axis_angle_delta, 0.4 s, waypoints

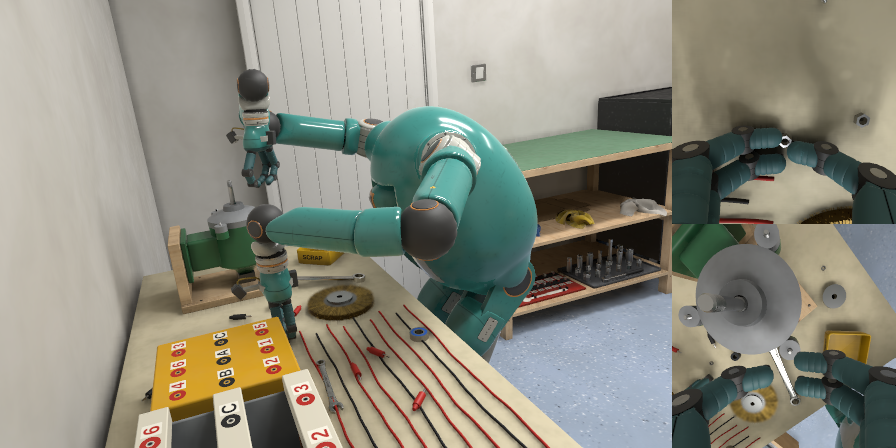R 464 10 1043, 8 -2 -100, -61 -80 -3, 16, tips 0 -17 130, 12 16 131, -12 16 130. L 497 308 800, 1 0 -100, 0 -100 0, 2, tips 0 11 130, 12 -10 131, -12 -5 129. Base. Camera 577 1176 1282, -23 -93 -29, -96 27 -12

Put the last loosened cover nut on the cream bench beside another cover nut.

right position: 2.4 -0.1 4.2; rotation: 0.02 0.04 -1.00 41.7; gripper: 5.4; thumb: 0.0 -1.8 0.4; index: 0.0 1.9 0.4; middle: 0.0 1.9 0.4
left position: 0.0 0.1 -0.1; gripper: 1.0; thumb: 0.0 0.5 0.0; index: 0.0 -0.5 0.0; middle: 0.0 -0.5 0.0
base: 0.0 0.0 0.0
